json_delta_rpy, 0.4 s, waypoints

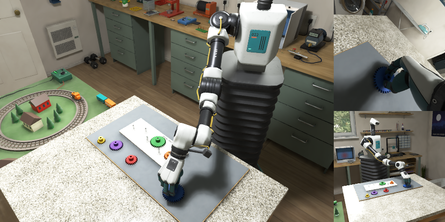R 690 -257 36, 1 0 -100, 95 -30 1, 18, tips 15 30 124, 24 63 126, 6 63 126, -10 40 66, -22 39 59. Base. Camera 1241 -131 869, -76 -20 -62, -25 97 -2

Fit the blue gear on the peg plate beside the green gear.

{"arm": {"position": {"x": -0.1, "y": -0.4, "z": -0.3}, "rotation": {"roll": 0.1, "pitch": 0.5, "yaw": 0.0}, "grip": 0.01, "thumb": {"thumb_x": 0.0, "thumb_y": 7.4, "thumb_z": -1.7}, "index": {"index_x": -0.7, "index_y": -4.2, "index_z": -1.7}, "middle": {"middle_x": 0.0, "middle_y": -4.6, "middle_z": -2.0}, "ring": {"ring_x": 0.0, "ring_y": 0.0, "ring_z": -3.0}, "little": {"little_x": 1.0, "little_y": 0.0, "little_z": -3.0}}, "base": {"forward": 0.2, "left": 0.0, "turn_left": 0.0}}
